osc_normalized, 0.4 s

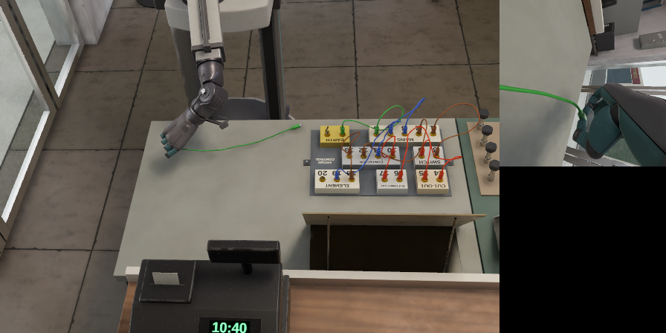R 568 -49 62, -22 -62 -76, 94 -33 0, 0, tips 18 38 104, 19 61 104, 7 32 70, -8 29 64, -17 31 56. Base. Camera 1809 494 1484, -63 -15 -76, -13 99 -9

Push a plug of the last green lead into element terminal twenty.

[0.211, 0.085, 0.426, 0.450, -0.023, -0.025, 1.00, 0.000, 0.000, 0.000, -0.004, -0.001, -0.001, 0.000, 0.000, 0.000, 0.001, -0.001, -0.008, 0.000, 0.000, 0.000, 0.000, 0.000, 0.000]
